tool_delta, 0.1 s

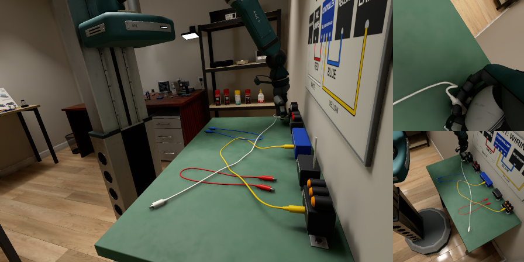R 324 270 784, 1 82 -58, 32 54 78, 0, tips 19 37 105, 20 57 107, 7 45 63. Base. Camera 298, -4 33 94, 99 12 0

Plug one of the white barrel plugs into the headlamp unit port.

R492501500500499500501t501519489i502483489m500500500 B500500500
